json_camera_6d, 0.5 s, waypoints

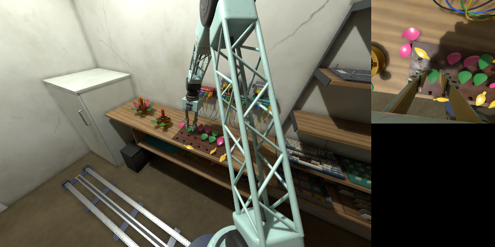R 39 26 981, -2 82 57, 88 28 -38, 41. Base. Head -20 37. Camera 682, 0 -80 -60
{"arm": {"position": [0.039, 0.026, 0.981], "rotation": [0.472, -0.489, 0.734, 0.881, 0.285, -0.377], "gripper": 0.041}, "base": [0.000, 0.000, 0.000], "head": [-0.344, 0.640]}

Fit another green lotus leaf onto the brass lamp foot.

{"arm": {"position": [-0.096, -0.109, 0.972], "rotation": [-0.099, -0.581, 0.808, 0.995, -0.036, 0.096], "gripper": 0.039}, "base": [0.000, 0.000, 0.000], "head": [-0.344, 0.641]}
